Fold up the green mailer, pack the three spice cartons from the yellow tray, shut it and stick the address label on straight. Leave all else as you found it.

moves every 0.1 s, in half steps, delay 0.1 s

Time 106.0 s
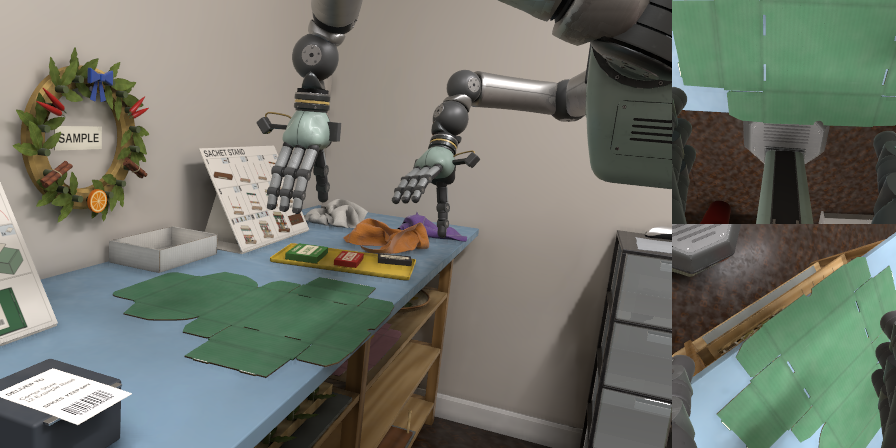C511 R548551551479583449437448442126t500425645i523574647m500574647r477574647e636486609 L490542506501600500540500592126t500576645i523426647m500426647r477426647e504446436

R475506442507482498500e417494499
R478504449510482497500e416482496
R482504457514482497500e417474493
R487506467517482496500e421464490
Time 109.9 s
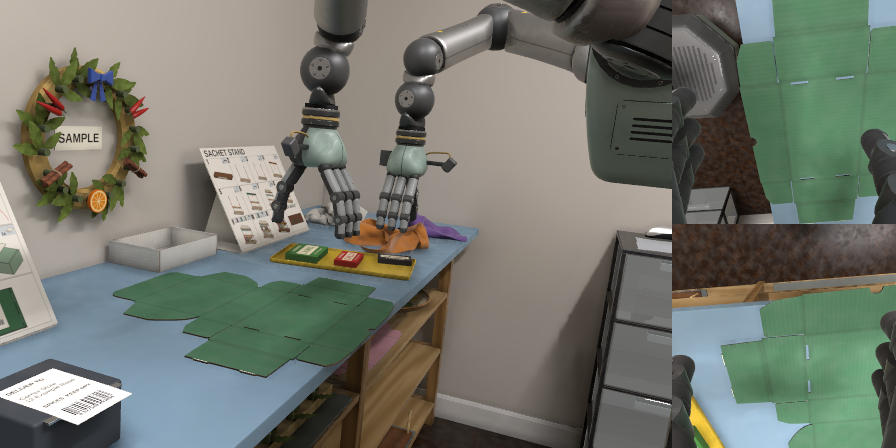C511 R537553548500600499461499408126t500425645i523574647m500574647r477574647e585451594 L495548487499600499407500537116t500567647i523433648m500433648r477433648e500449417

L518510464502408501500t500499499i500503499m500503499r500503499e499504474
L520508465502408501500t500497501i500501500m500501500r500501500e497514469
L520510463500406500500t500489502i500505501m500505501r500505501e497516469
L520510463502406501500t500499500i500503500m500503500r500503500e502502473
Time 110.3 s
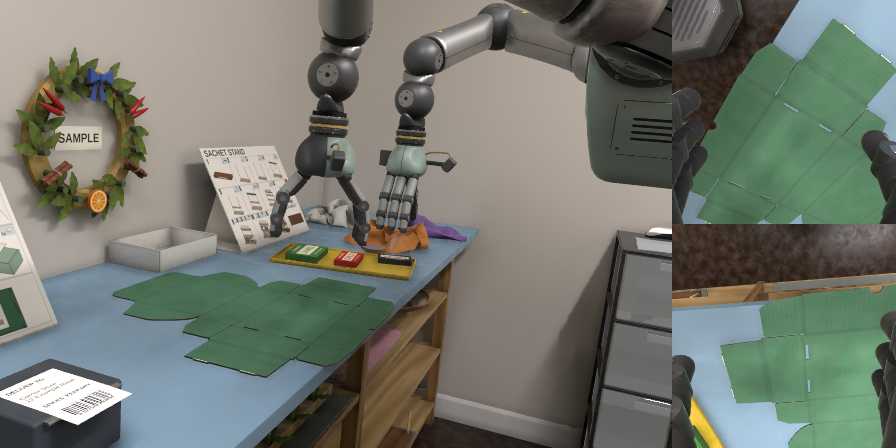C511 R537553548500600499461499408126t500425645i523574647m500574647r477574647e585451594 L498551480499600500403499478113t500566645i523435647m500435647r477435647e500450411

L523508466503408499500t500500499i500501500m500501500r500501500e502502473
L523506466503408499500t500493501i500505501m500505501r500505501e499512468
L523508468503414499500t500501499i500501500m500501500r500501500e499518468
L517506478501446498500t500498500i500502500m500502500r500502500
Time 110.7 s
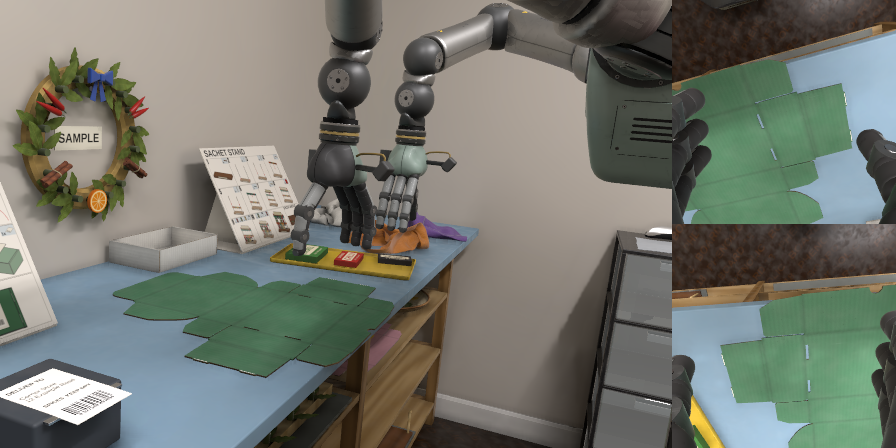C511 R537553548500600499461499408126t500425645i523574647m500574647r477574647e585451594 L503553472500600501447500415104t500561646i523439647m500439647r477439647e500453402

L507500492501480498500t500491500i500506500m500505500r500505500
Lt500500499i500499500m500499500r500499500
Lt500503499i500498499m500498499r500498499
hold
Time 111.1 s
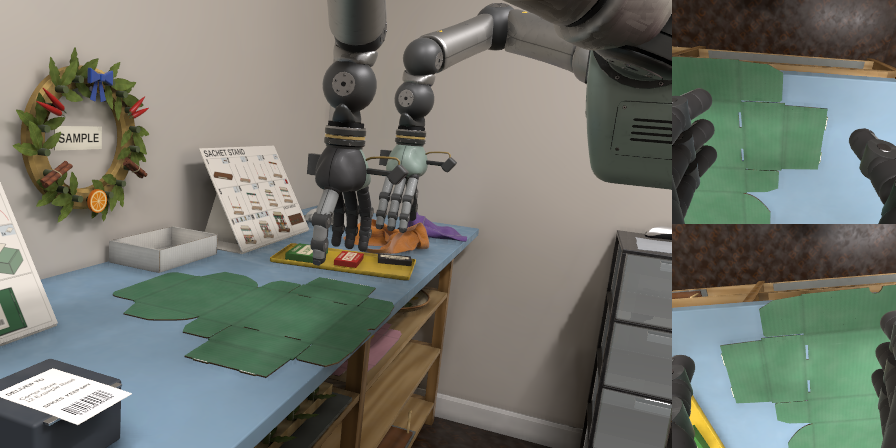C511 R537553548500600499461499408126t500425645i523574647m500574647r477574647e585451594 L504553470500600501461501408098t500557646i523442647m500441647r477441647e500453401

hold
L503498497
hold
L503498499
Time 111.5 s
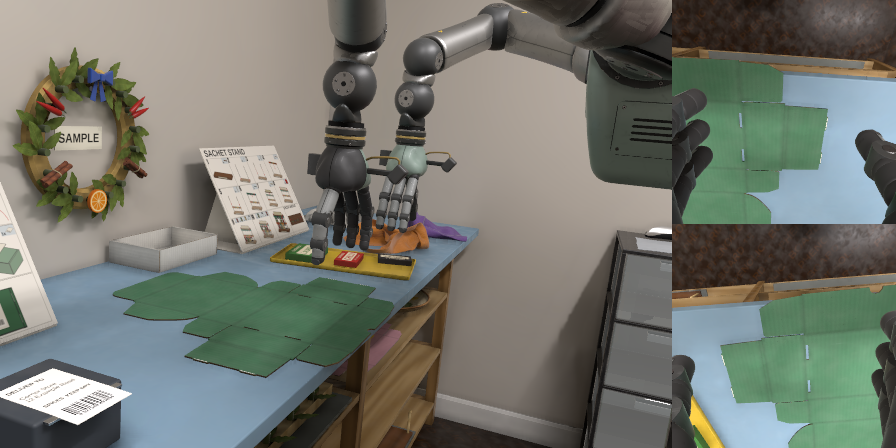C511 R537553548500600499461499408126t500425645i523574647m500574647r477574647e585451594 L504553470501600501461501408105t500562645i523439646m500439646r477439646e500453401

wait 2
R461524518499498515500t500503500i500497500m500497500r500497500 L467526524511500511500t500498500i500501500m500501500r500501500
R422552537498496529500t500506500i500494500m500494500r500494500 L431554547521502518500t500493501i500504501m500504501r500504501
R405564548498496533500t500509500i500491500m500491500r500491500e505548515 L417566556524502522500t500498500i500502500m500502500r500502500
R405564550497496535500t500506501i500499500m500499500r500499500e506548513 L414566560526502522500t500496500i500505500m500505500r500505500
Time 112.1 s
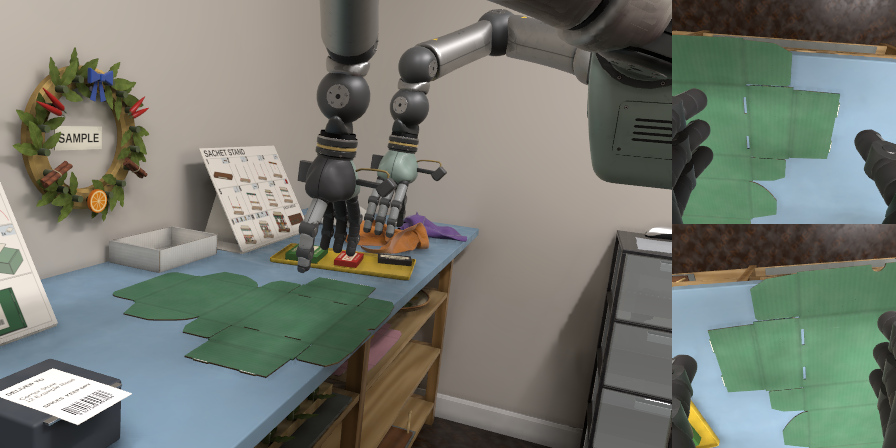C511 R526561553487599498463493407122t500429645i523569647m500569647r477569647e586458597 L494561477492599511460506409101t500559645i523441647m500441647r477441647e499460402

R406562546499496536500t500511502i500495501m500495501r500495501 L416564558528502523500i500505500m500505500r500505500
R408562547499496538500t500499500i500499500m500499500r500499500 L418564555530502524500i500505500m500505500r500505500e495558502
R409562545497494535500t500501499i500494500m500494500r500494500 L418566553528502523500i500505500m500505500r500505500
R409566545499496532500t500502498i500493499m500493499r500493499e487564495 L416568552525502520500t500498500
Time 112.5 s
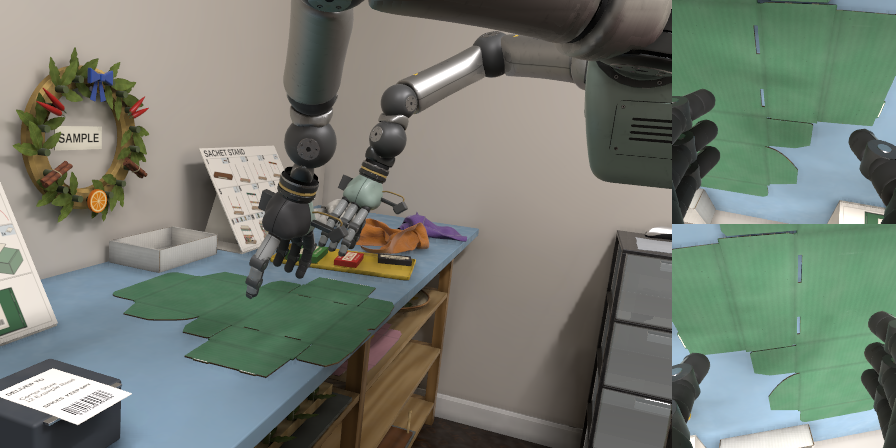C511 R504574563463593495469483406111t500435647i523565647m500565647r477565647e586471598 L475575489476593529457517411093t500557645i523446647m500446647r477446647e497473403

R411578539499498521500t500507498i500491499m500491499r500491499e460564475 L416578541515502512500t500497500e498540512
R423584529t500509499i500490499m500490499r500490499e444566460 L423582529506500507500e501560554
R453562512t500509500i500496500m500496500r500496500e458550465 L453562517i500502500m500502500r500502500
R487534501501500503500t500507500i500496500m500496500r500496500 L488536504t500493500i500505500m500505500r500505500
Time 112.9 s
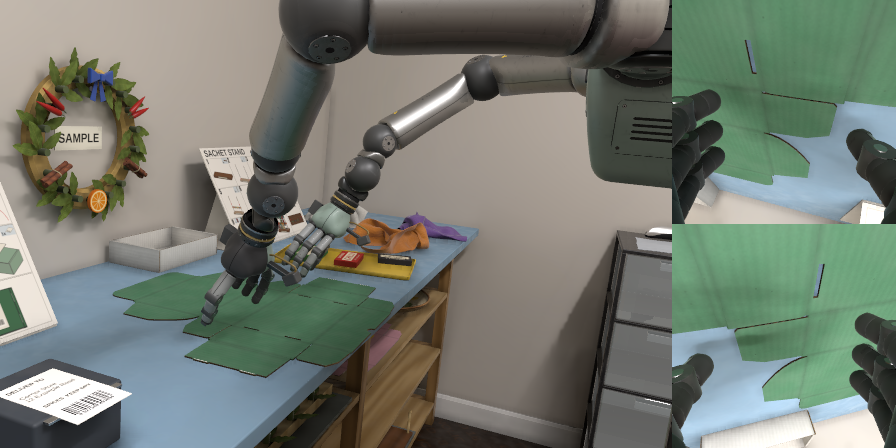C511 R486591571453588494473479406094t500442645i523554646m500554646r477554646e578483592 L458592498470588537455521413088t500555645i523449646m500448646r477448646e497484411

R503518499t500504501i500495500m500495500r500495500 L503520499t500498500i500501500m500501500r500501500
R507518498t500496500i500499500m500499500r500499500 L506518496i500499500m500499500r500499500
R503514497t500499500i500499500m500499500r500499500 L504514500
Rt500502499
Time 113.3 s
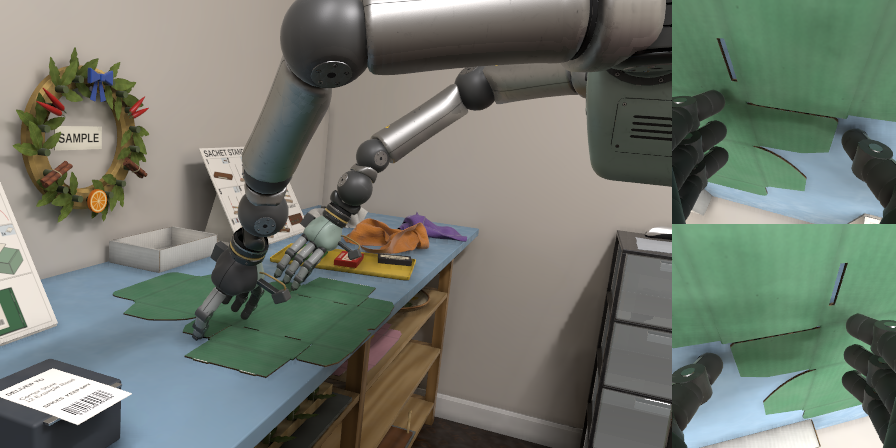C511 R485594571451587495473479406087t500446645i523551646m500551646r477551646e577485591 L457595498468587537454521413083t500552645i523451647m500451647r477451647e498486412

Rt500509500i500495500m500495500r500495500 Lt500502500
R504512500t500517500i500491500m500491500r500491500
Rt500501500i500501500m500501500r500501500
R504508489 L509510499t500502500
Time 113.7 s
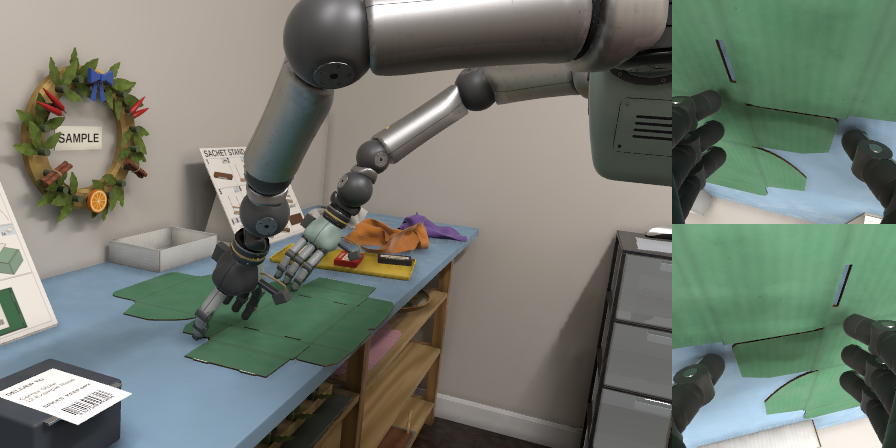C511 R485595572451587496473481406081t500449645i523547647m500547647r477547647e577485591 L457595498468587537454519413085t500552645i523450646m500449646r477449646e498486413

R506504483t500496500 L513506500
R509502482 L516504502
R511500483 L520500499
R517498478t500501501 L526500488t500499500
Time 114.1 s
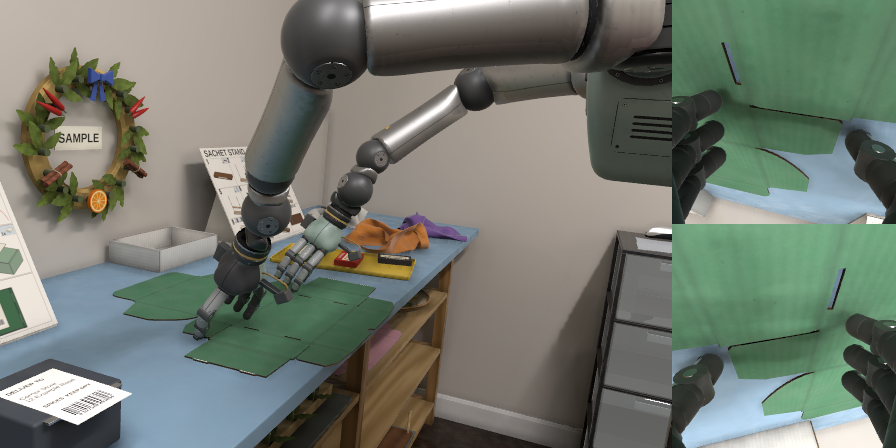C511 R486595569452587496473480406087t500446644i523551647m500551647r477551647e577485591 L458595499468587537454520413087t500554645i523450646m500449646r477449646e498486413

R521500474496498500500 L528500476503498497500
R525500467498496499500 L532500465503496499500t500499500
R529500462498496499500t500502500 L537502458501496498500t500499500
R531500458498496499500e503496503 L538502455501496498500
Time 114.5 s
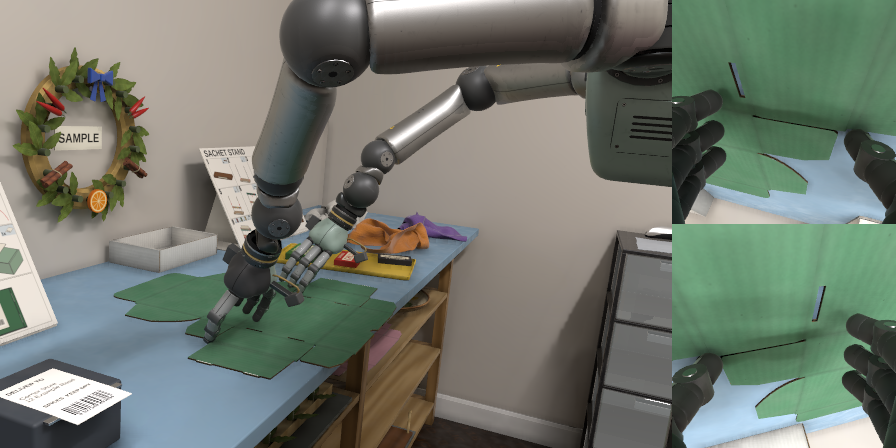C511 R489594565452587494475480405087t500446645i523551647m500551647r477551647e579485592 L463595495468587537455521413086t500553645i523450646m500449646r477449646e498486407

R531500456498496499500t500503500e498498499 L541500453501494498500e503496463
R531500458498496499500 L541500453
R527500461498496499500 L539500459501496498500
R523500466 L532500465500496500500
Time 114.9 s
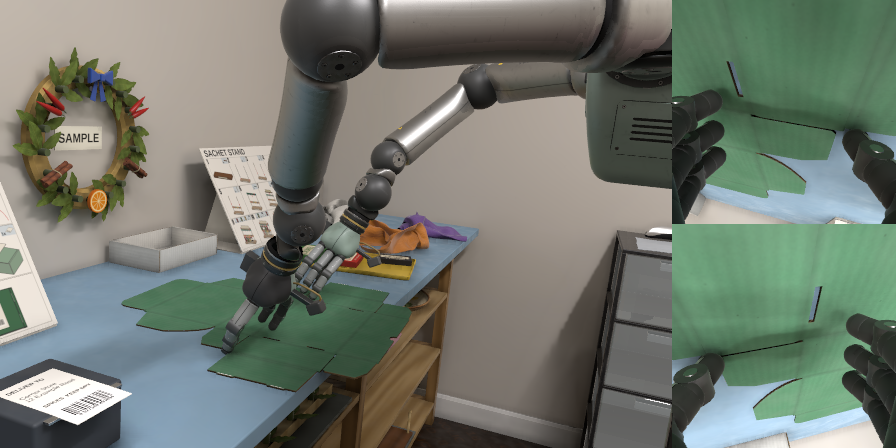C511 R496594555452587492478479405086t500447645i523551647m500551647r477551647e580484593 L473595484467587536458521411085t500552645i523450646m500449646r477449646e499485396

R521500474500498500500 L526500471t500500501
R513500483 L515500482
Lt500501501
hold
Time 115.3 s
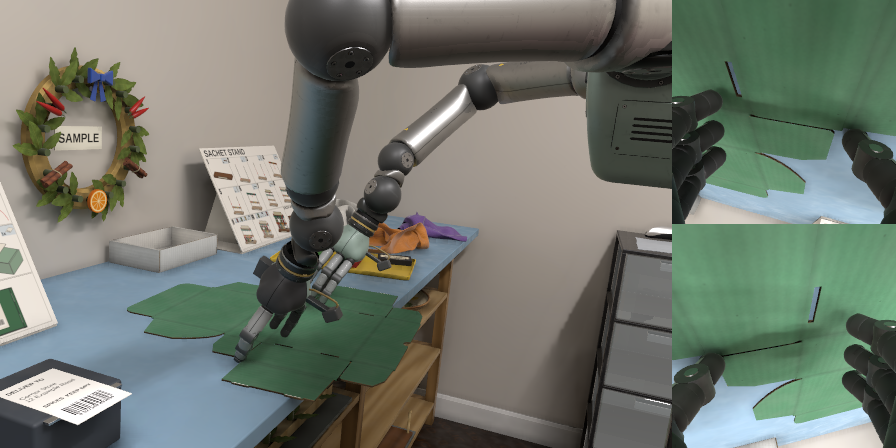C511 R499595550452588492479480404085t500447645i523551647m500551647r477551647e580484593 L477595479467587535460521411084t500552645i523450646m500449646r477449646e500485392

hold
R489478513491502501500t500502500i500499500m500499500r500499500 L518484503499500497500t500501500
R476458525482506504500t500506500i500496500m500496500r500496500 L535470504495500496500i500501500m500501500r500501500
R470462534473512505500t500513500i500493500m500493500r500493500e523494517 L548466509493500495500t500499499e492476521
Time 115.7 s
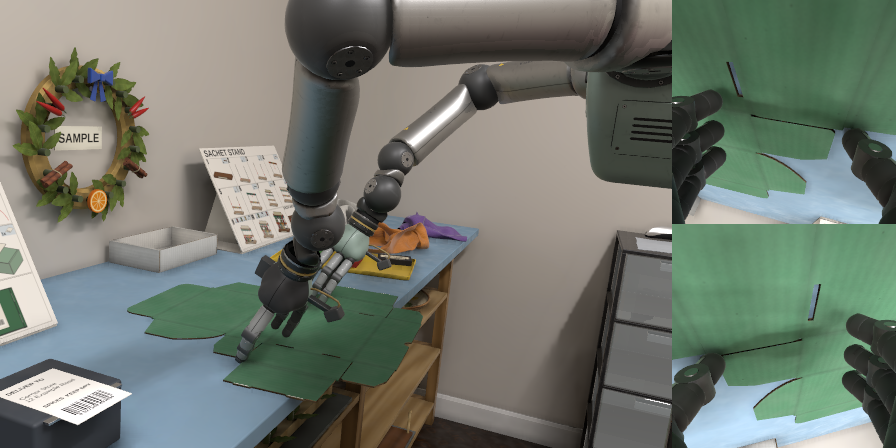C511 R498593551452587490479477405085t500448645i523551647m500551647r477551647e581484594 L478594479468588535460520411085t500552646i523450646m500449646r477449646e500484392

R469480537464516506500t500517499i500491500m500491500r500491500e525510514 L560476512489502494500
R466488539457516505500t500499500i500498500m500498500r500498500 L569484515488502493500t500497499i500502500m500502500r500502500
R467492537457516505500t500497500i500498500m500498500r500498500 L575490515488502493500t500499500
R467490537459518508500t500497500i500498500m500498500r500498500 L580494515488502493500t500498500
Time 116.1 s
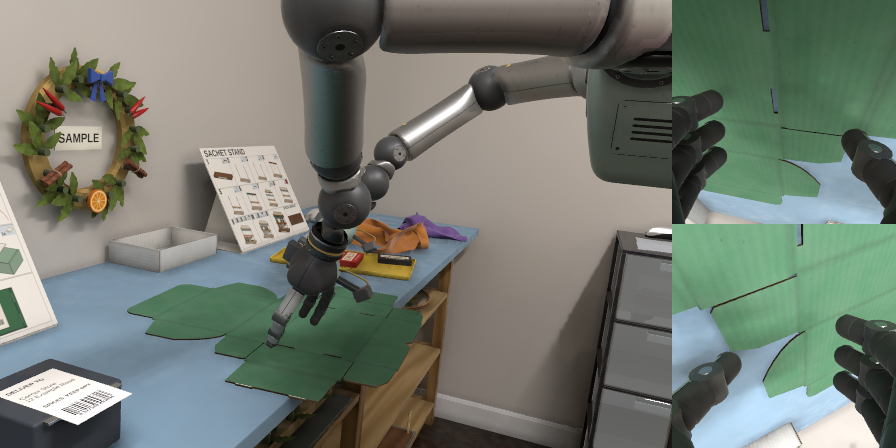C511 R491587558448581474470454416066t500460645i523544647m500544647r477544647e587485598 L491589482472591529460516410083t500551645i523450646m500450646r477450646e498480398

R468490535459518508500t500502500i500498500m500498500r500498500 L578494514488502493500t500495500i500503500m500503500r500503500
R468490535459518506500t500499500i500499500m500499500r500499500 L578498514488502491500t500501500i500501500m500501500r500501500e498498574
R466490534459516506500t500506500i500497500m500497500r500497500 L577502518488500491500t500497500i500503500m500503500r500503500e499504577
R467492532459516506500t500501500i500499500m500499500r500499500 L573506521489500494500t500501500i500499500m500500501r500500501e502516573
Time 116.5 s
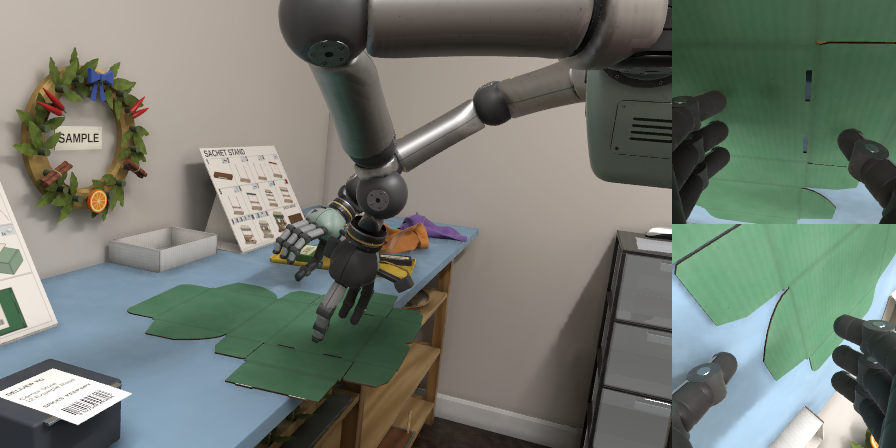C511 R482585567439566456462427443068t500456645i523543647m500543647r477543647e590495597 L510589486478596520459510409078t500549645i523453646m500452646r477452646e497481416

R465494532459518506500t500505500i500495500m500495500r500495500 L573514521491502495500i500499500m500499500r500499500e507520573
R453506517470512506500t500504500i500495500m500495500r500495500 L568524523493500495500i500499500m500499500r500499500
R447520504484508503500i500495500m500495500r500495500 L561532525498500495500
R462516494493504502500t500506499 L539532515499500497500
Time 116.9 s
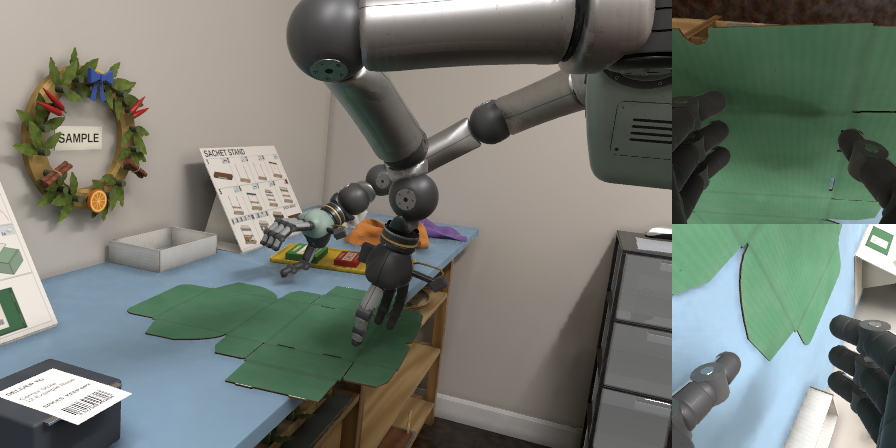C511 R474585573433552447461415466061t500460645i523539647m500539647r477539647e588504593 L523592490482597514459506409079t500549645i523452646m500452647r477452647e498484428

R485504490t500501500i500499500m500499500r500499500 L512528502
R490498469t500504500i500498500m500498500r500498500 L503524497
R486498441t500499500i500499500m500499500r500499500 L501522496
R480498428 L501516496
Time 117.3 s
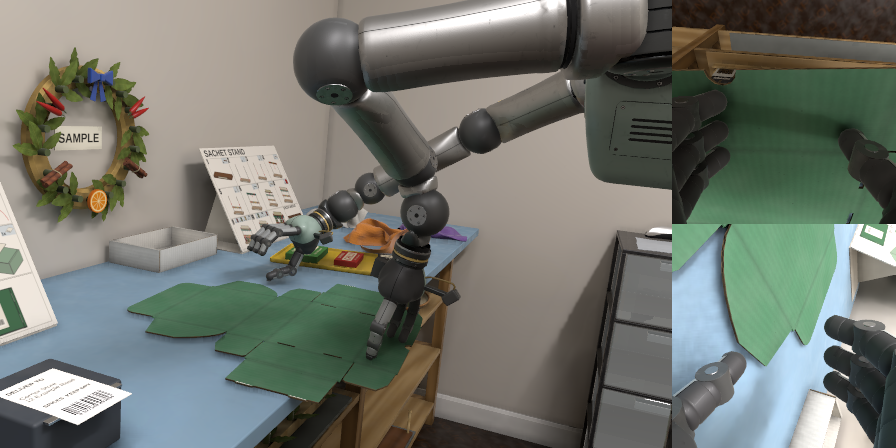C511 R468587568431550447461413470054t500464645i523536647m500536647r477536647e582508587 L528599493483598513460505409079t500549645i523452646m500452647r477452647e500491433

R478500432
R485500449
R492498469 L498496499
R497496486 L492476504
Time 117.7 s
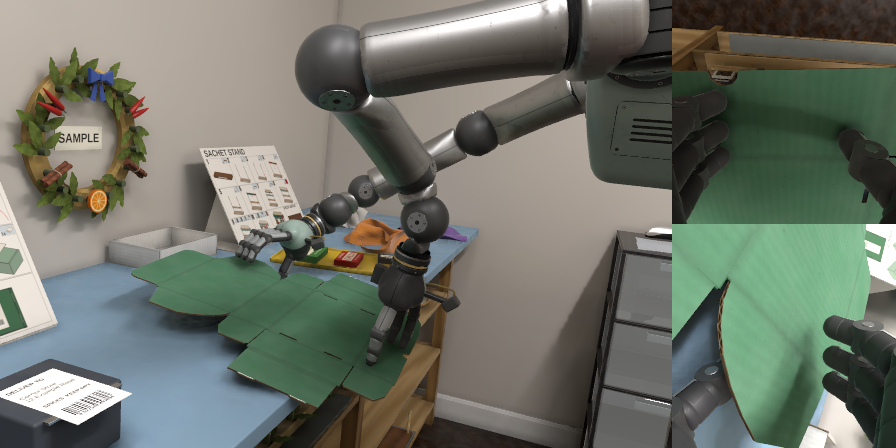C511 R464588556431550447461413469055t500463645i523536647m500536647r477536647e580509584 L528600492483598514460505409079t500549645i523452646m500452647r477452647e500492433

L482460508
L463464518503498503500e493468495
L445478527506496507500e495474496
L432490532507494509500
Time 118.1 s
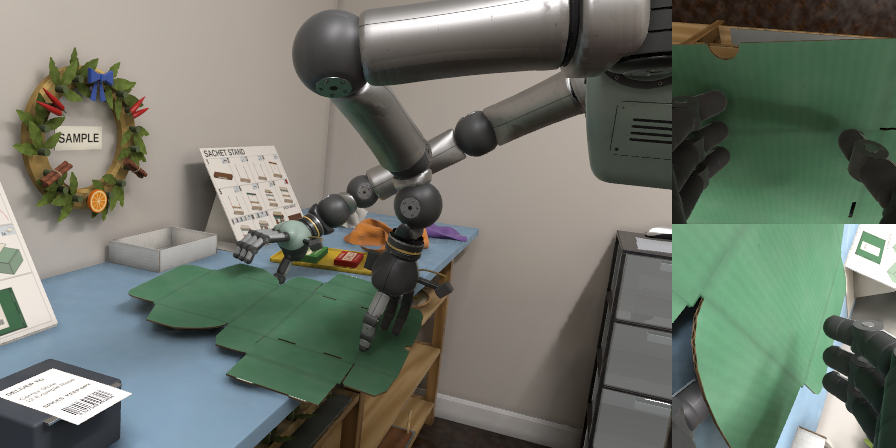C511 R463588555431550447461413469055t500462645i523536647m500536647r477536647e579509584 L522594496481597515460506408079t500549645i523452646m500452647r477452647e499486432

L427494535507494509500
L427494535508494512500
R503496499 L431498532508494512500
L459518519e504510508
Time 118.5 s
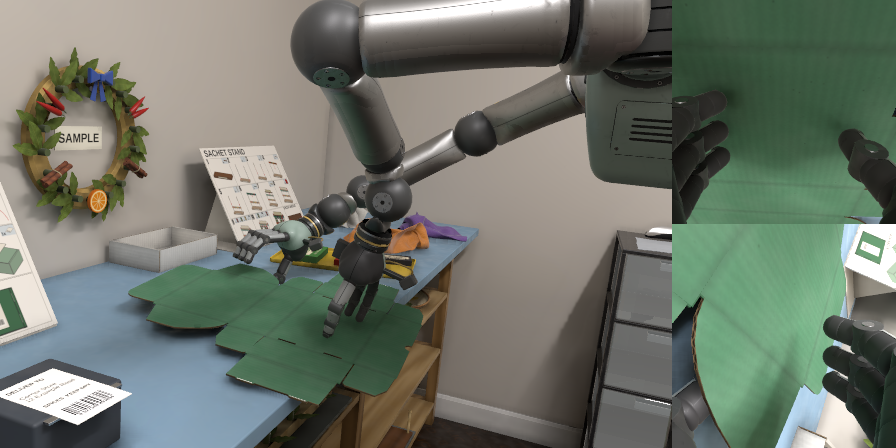C511 R463588555431550447461413469055t500462645i523536647m500536647r477536647e579509584 L507593503474595519464508407079t500549645i523452646m500452647r477452647e499485431

L488534504501498503500e505518510
L501526498
Rt500501501
hold
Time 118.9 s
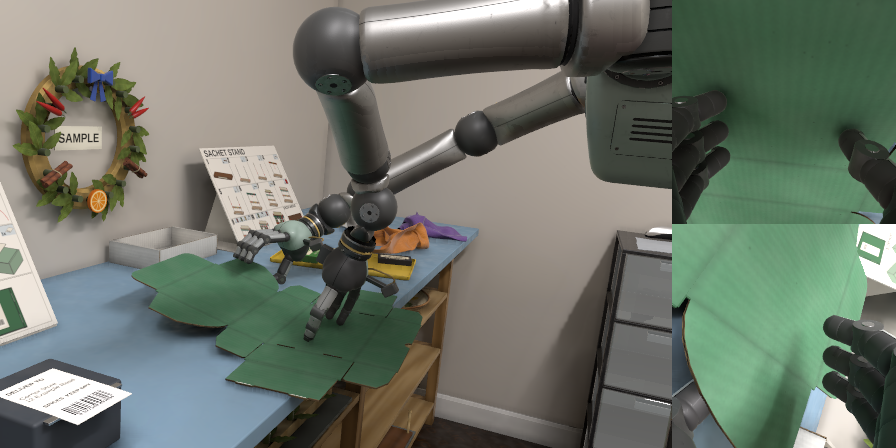C511 R464588555431550447461413470056t500462645i523536647m500536647r477536647e579509584 L501596505470594519465508407079t500549645i523453646m500452647r477452647e499487432

hold
R506476489508490507500t500501500i500502500m500502500r500502500e495480509 L503512497i500500501
R511454481515478516500t500500499 L503516497
R520446480519470524500t500498499i500504500m500504500r500504500
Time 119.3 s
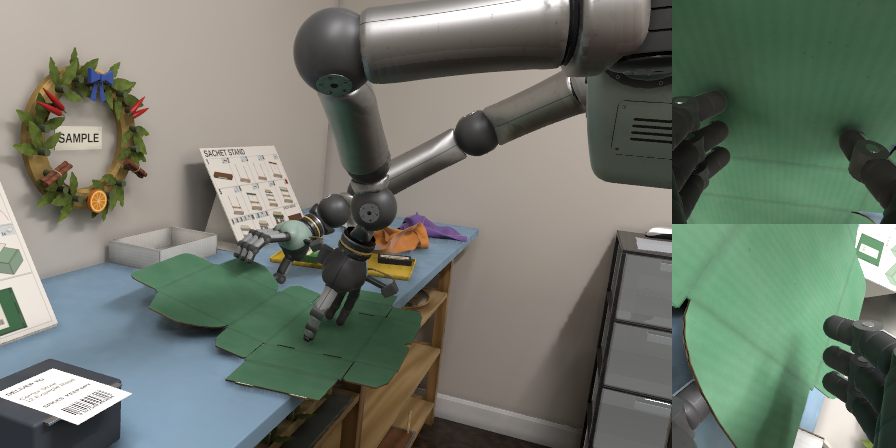C511 R464586555432549446464413467057t500461646i523536647m500536647r477536647e579508585 L501596505470594519466509407079t500550645i523453646m500452647r477452647e499487433

R526454482522468527500i500502500m500502500r500502500 Lt500499501
R529460485525468531500t500498500i500504500m500504500r500504500 Li500499501
R533468485526468533500
R533474485526468533500t500498500i500504500m500504500r500504500
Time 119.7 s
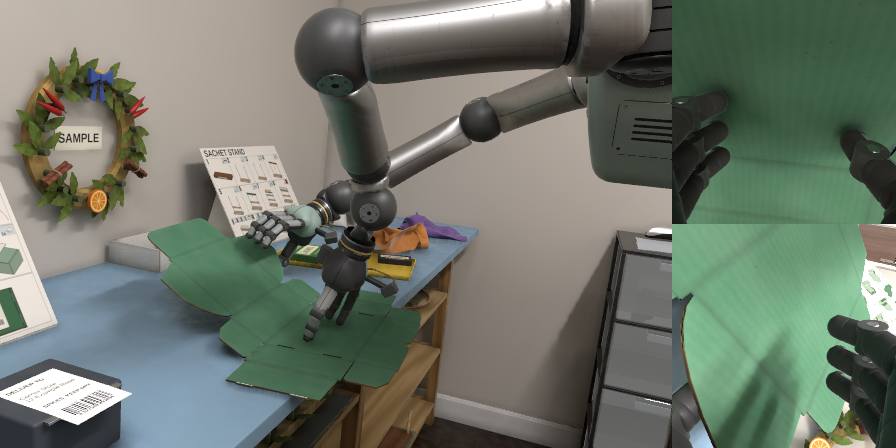C511 R470575551435544437496416445065t500456645i523540647m500540647r477540647e584500592 L501596505470594519466509406080t500550645i523453646m500452647r477452647e499487433

R535478485526470533500 Lt500498501
R535480487527472536500t500498500i500503500m500503500r500503500 Li500498501
R537486488527472536500i500503500m500503500r500503500
R539490487525472535500t500498500i500503500m500503500r500503500e509482510
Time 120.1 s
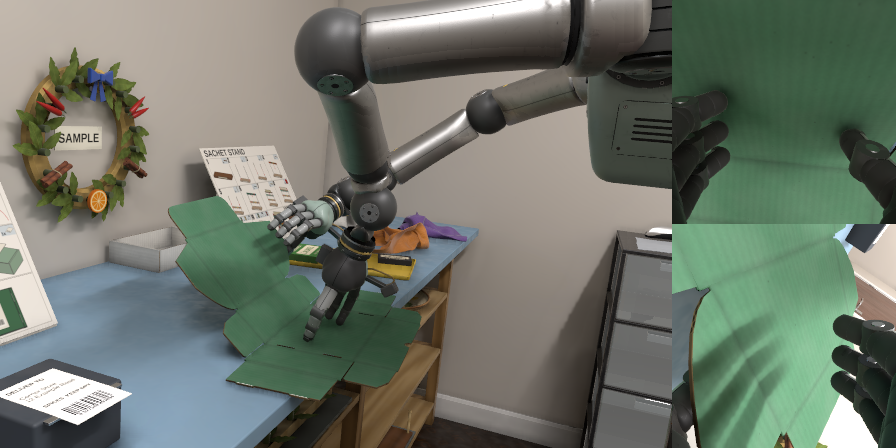C511 R477571548438540432527430434071t500453645i523542647m500542647r477542647e586497595 L501596505470594519466508406080t500550645i523453646m500452647r477452647e499487433

R541494488525472535500i500503500m500503500r500503500e505484508
R542496490525472537500t500498500i500503500m500503500r500503500e506490507 Li500498502
R544500491523470536500e506490507
R543502493522468532500t500499500i500503500m500503500r500503500e501492503
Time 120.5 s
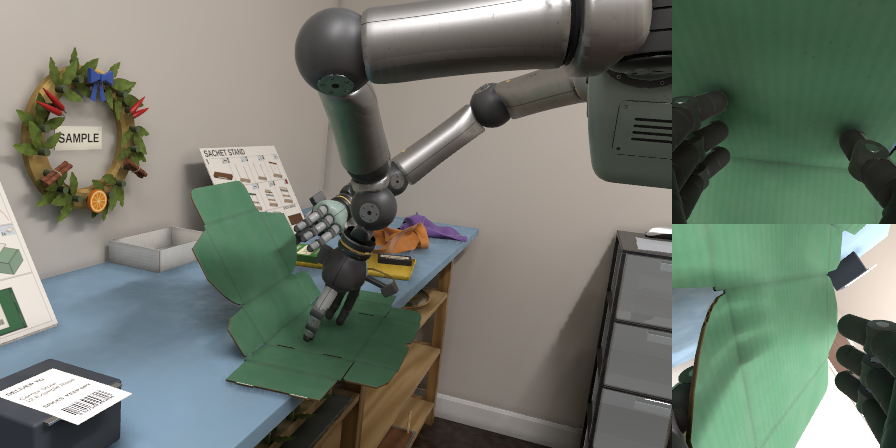C511 R487570546444537426561458433079t500449645i523546647m500546647r477546647e589492597 L501596505471594519466509406080t500550645i523453647m500452647r477452647e499487432

R543506495524464528500i500502500m500502500r500502500e499490502
R542508496524462526500t500499500i500504500m500504500r500504500e496492500
R539510498521460525500t500501500i500502500m500502500r500502500e493496497 Lt500498500i500497500
R539510499518460526500t500499500i500504500m500504500r500504500e488500493
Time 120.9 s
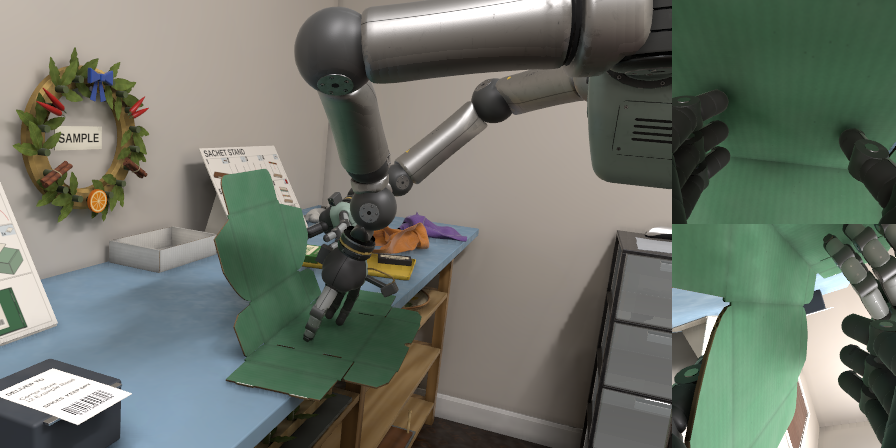C511 R496572545457539419584485448085t500446645i523549647m500549647r477549647e589490598 L501596505471594520466509407080t500550645i523453647m500452647r477452647e499487432

R537512499517460528500t500502501i500501500m500501500r500501500e486498493
R538516501515458527500t500499501i500504500m500504500r500504500e481502489
R532514501511464523500e480508486 Lt500498501
R501502496498498499500e501514496
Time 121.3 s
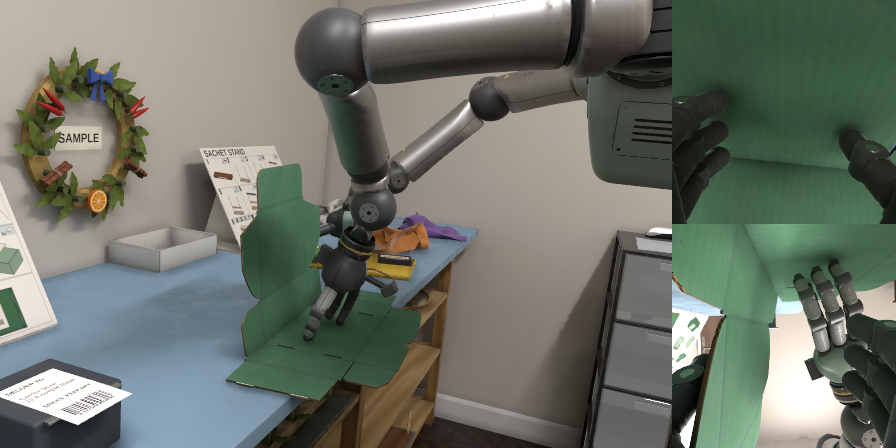C511 R505574546474542413597509476092t500442645i523552647m500552647r477552647e586490596 L501596505471594520466509406079t500549645i523453647m500452647r477452647e499487432

R472488494486536474500e524518509 Li500497501
R460480493480552463500t500503500
R453478495479556460500t500503500
R447482499476552457500t500503500
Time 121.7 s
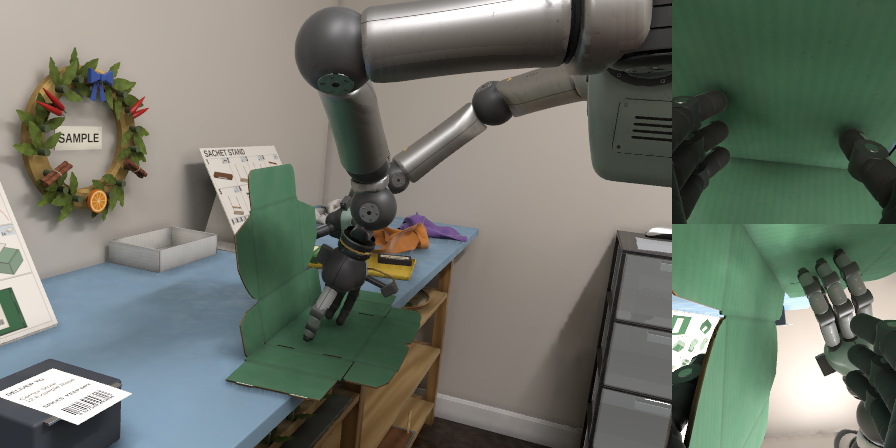C511 R500573545464539416591493458093t500442645i523554647m500554647r477554647e590493598 L501596505470594519466509406079t500550645i523453647m500452647r477452647e500487433

R449488506473546458500 Lt500497500
R466494504482528474500t500502500
R487496501493510491500
R498498499
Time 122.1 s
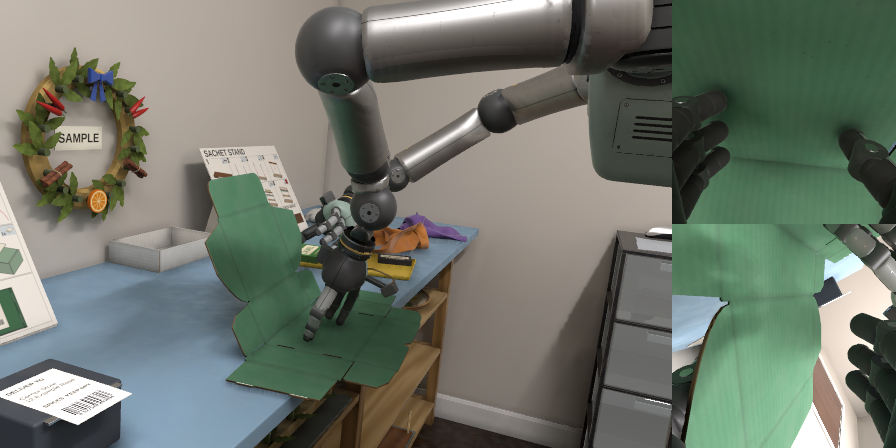C511 R490570546449538423568462437091t500445645i523554647m500554647r477554647e593496598 L501596505471594520466509406079t500549645i523452647m500452647r477452647e500487432

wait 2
Rt500500501
hold
R499500502
hold
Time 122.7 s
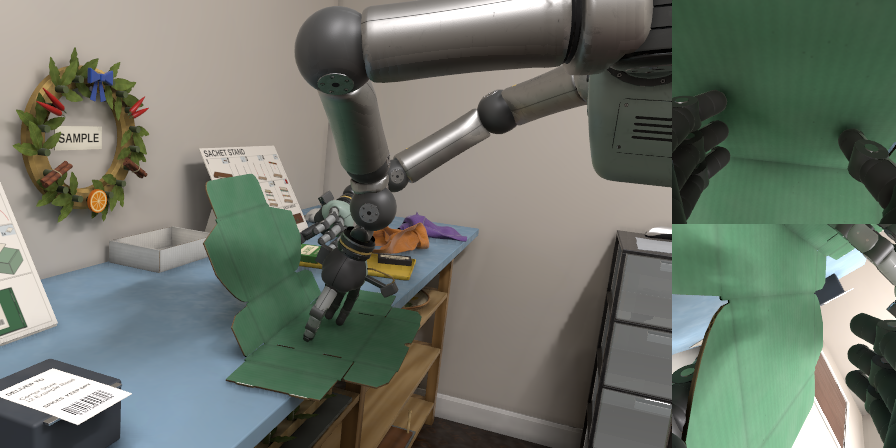C511 R490570546449538423567461437091t500445645i523554647m500554647r477554647e593497598 L501596505471594520466509407079t500549645i523452647m500452647r477452647e499487432

Rt500500499 Li500497500
R501498498
Lt500498501
R489496502493510489500t500499500
R466494506481528471500
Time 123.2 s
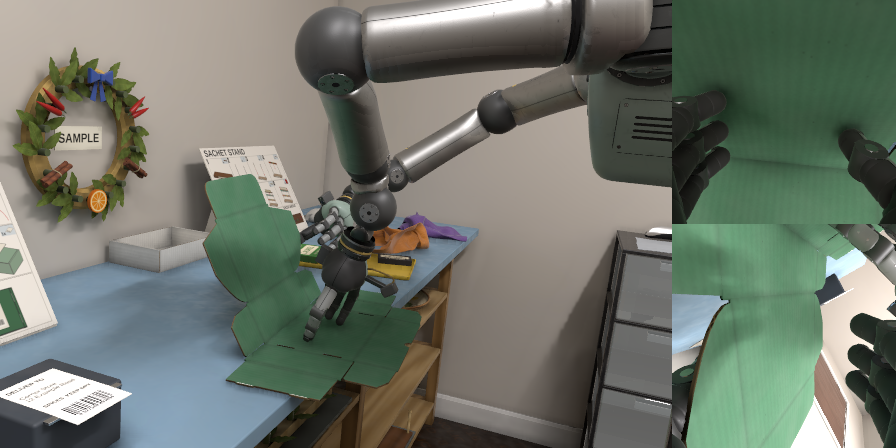C511 R490570546449538423566460436091t500445645i523554647m500554647r477554647e593497598 L501596505470594519466508406079t500549645i523452646m500452647r477452647e500487433

R450496509472540460500
R446502512470544455500 Li500497501
R448508515468544454500
R451516518466542453500
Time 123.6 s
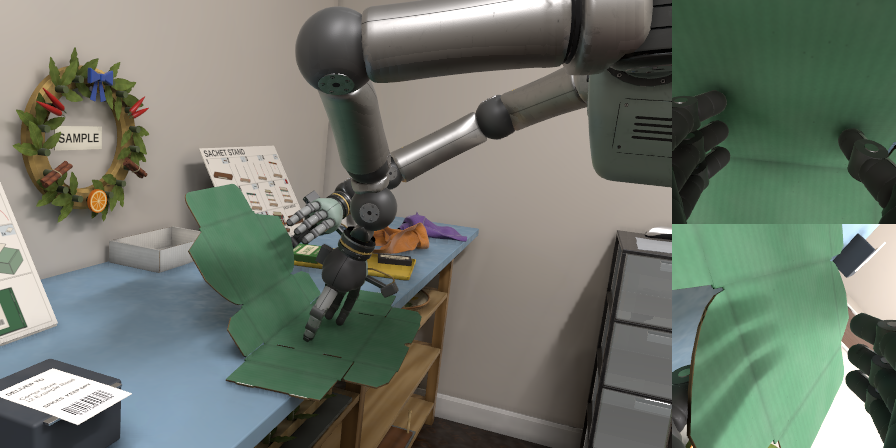C511 R480570548440540430535435433092t500443645i523554647m500554647r477554647e592500596 L501596505470594519466508406079t500549645i523452646m500452647r477452647e500487433

R452520520464540453500e467518475
R451524522464540453500
R462516516474532467500 L505510498t500498500
R483506506487516484500 L506500496
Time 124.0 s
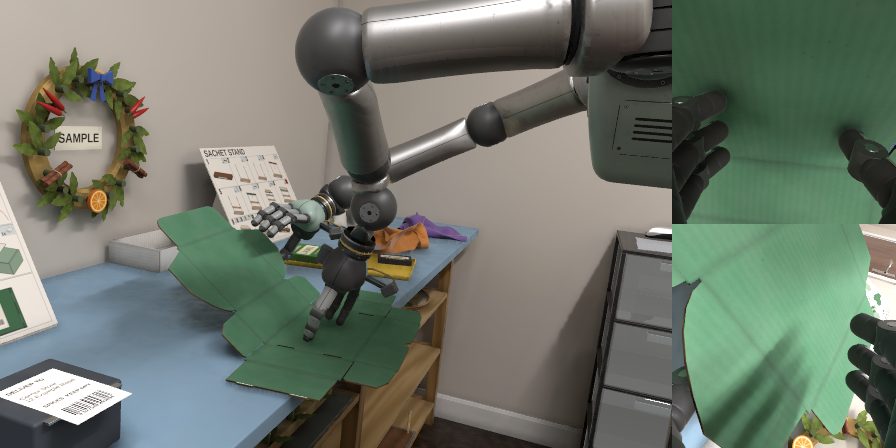C511 R469574553435545438489415449092t500443645i523554647m500554647r477554647e585505591 L501596505470594519466508406079t500549645i523452646m500452647r477452647e499487433

R497500501t500501500 L507488498502500501500
L507476498
R505496498502500501500 L500474483502514501500i500503500m500502500r500502500
L488484457501540498500
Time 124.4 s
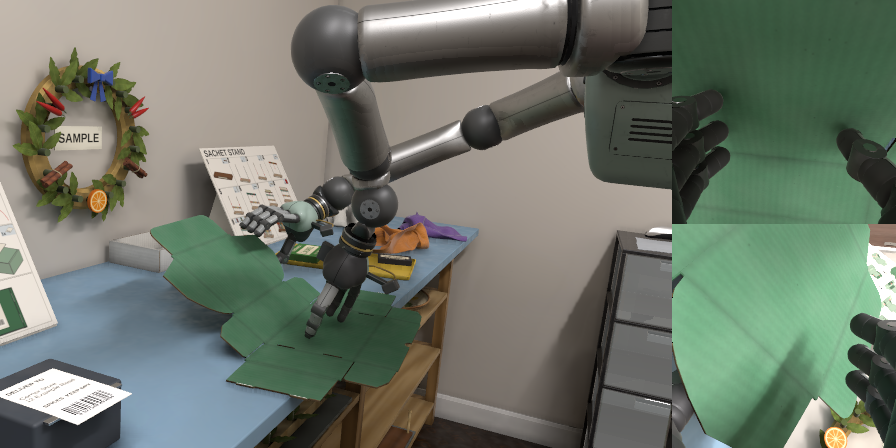C511 R467576554434546440479413456092t500444645i523554647m500554647r477554647e584506590 L502593505471593520465509407078t500548645i523450647m500452647r477452647e498485429

L477492436501560498500t500498500m500503500r500503500e487464403
R500498494 L475494431501568498500i500504500
L478494434501568498500t500497500m500503500r500503500e500482397
L479494437501566498500i500504500e507498400
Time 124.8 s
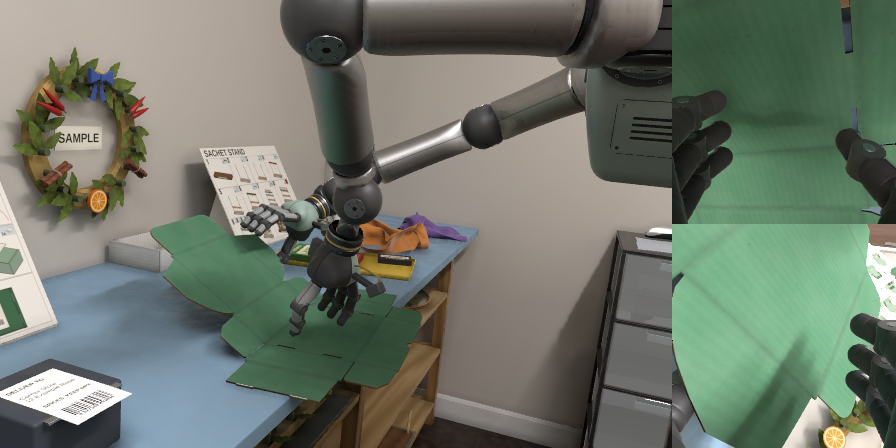C511 R467575554434546441479413455092t500444645i523554647m500554647r477554647e584505590 L498592494481594530433509427074t500547645i523453647m500455647r477455647e497479413

L477494436501568498500t500497500i500504500m500504500r500504500e513504409
L474492437500568500500m500503500r500503500e515506426
L474494437500568500500t500494500m500504500r500504500
L476494438501568498500t500499500m500501500r500501500
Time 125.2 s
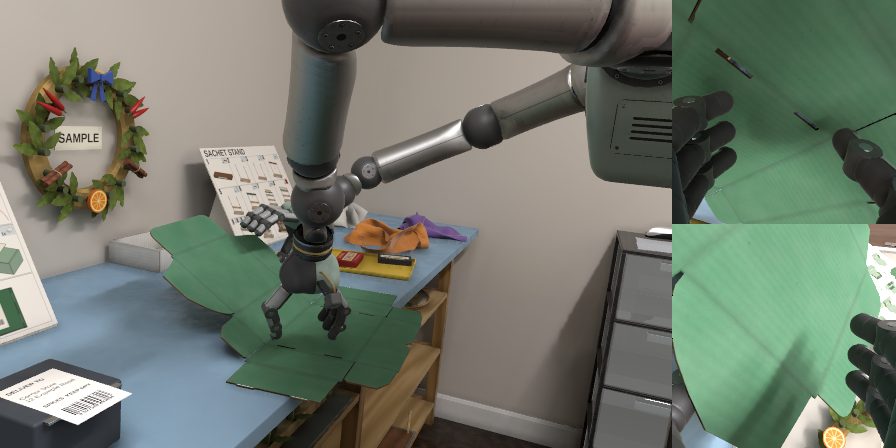C511 R467575554434546441480413455092t500444645i523554647m500554647r477554647e584505590 L493590480498593535406510468068t500544645i523457647m500458647r477458647e500478393

L476494438501568498500t500497500i500504500m500503500r500503500e504490482
L476496438498566499500t500495500i500503500m500503500r500503500e502496494
L474506439500554500500t500490499i500505500m500506500r500506500e497504501
L470524438500536500500t500498500i500502500m500502500r500502500e500514500
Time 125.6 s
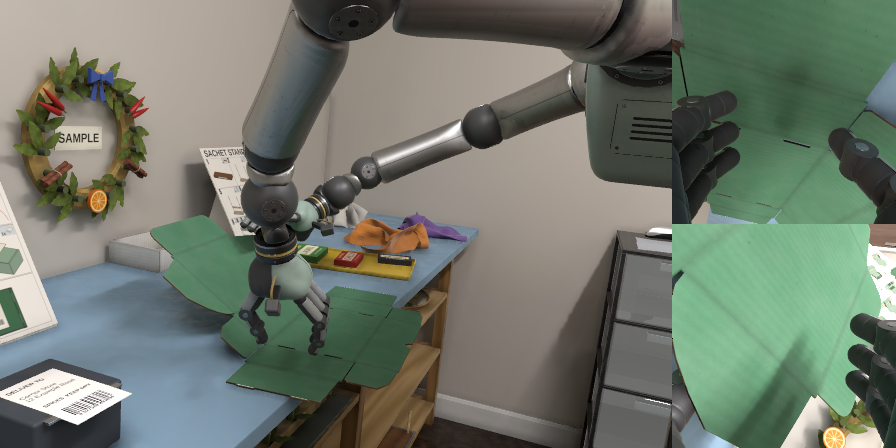C511 R467575554434546441480413455092t500444645i523554647m500554647r477554647e584506590 L488589467516593532402511518063t500541645i523460647m500461647r477461647e501476387

L476538450500518500500t500501500e503530499
L490540475m500499500r500499500e500534506
L500530494e498526512
hold
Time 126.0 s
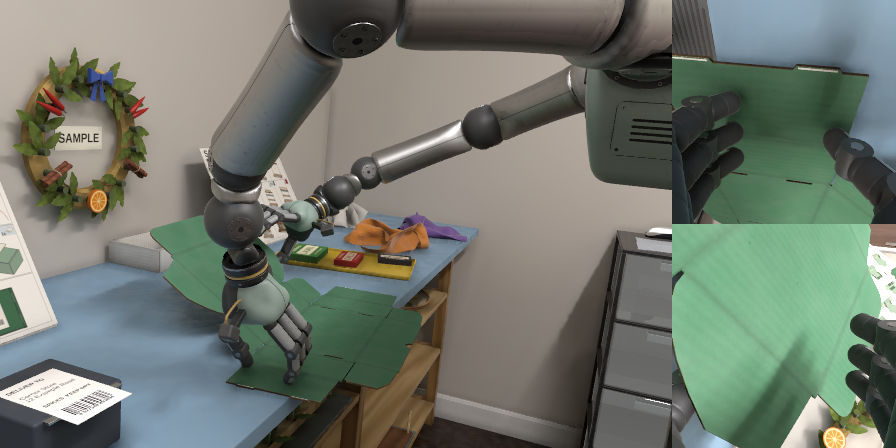C511 R467575554434546441479413455092t500444645i523554647m500554647r477554647e585506590 L483596457522593530407511535057t500537645i523462647m500463647r477463647e502481386

Li500501500
Lt500504501i500501500
hold
R502494488505494504500 L505518498t500505501i500502500
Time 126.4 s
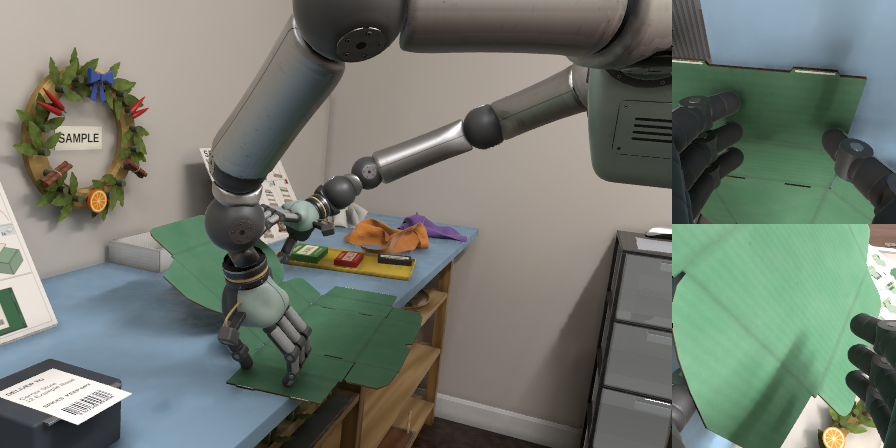C511 R467575554434546441480413455092t500444645i523554647m500554647r477554647e584506590 L482596457521593529407510535056t500537644i523461646m500463647r477463647e502481386

R509486469512486513500 L505528498
R518482462517478523500 L507532498t500506501
R528480472523472530500 Lt500508502i500504501
R533482485526470533500 Li500505501
